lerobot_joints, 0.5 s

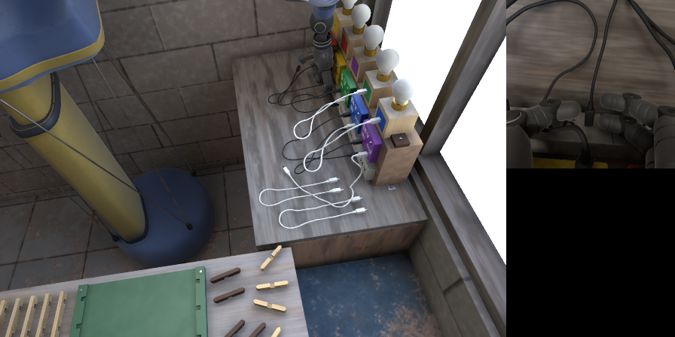R joints 80 27 -117 81 -56 -9 67, 827 -185 816, 9 -3 -100, 22 97 0, 22, tips 0 -24 158, 15 21 160, -15 21 160. Torso joints 906. Camera 297 -1047 1683, 14 57 -81, 93 -36 -10
{"j1.pos": 80.1, "j2.pos": 27.2, "j3.pos": -116.8, "j4.pos": 80.6, "j5.pos": -55.9, "j6.pos": -9.2, "j7.pos": 67.1, "grip.pos": 15, "thumb_x.pos": 0.0, "thumb_y.pos": -23.9, "thumb_z.pos": 158.3, "index_x.pos": 15.2, "index_y.pos": 21.0, "index_z.pos": 159.7, "middle_x.pos": -15.2, "middle_y.pos": 21.0, "middle_z.pos": 159.8, "t1.pos": 905.9}

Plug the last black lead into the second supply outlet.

{"j1.pos": 80.5, "j2.pos": 27.9, "j3.pos": -116.4, "j4.pos": 82.4, "j5.pos": -56.5, "j6.pos": -9.8, "j7.pos": 67.8, "grip.pos": 14, "thumb_x.pos": 0.0, "thumb_y.pos": -23.1, "thumb_z.pos": 159.3, "index_x.pos": 15.2, "index_y.pos": 20.3, "index_z.pos": 160.2, "middle_x.pos": -15.2, "middle_y.pos": 20.7, "middle_z.pos": 159.5, "t1.pos": 905.9}
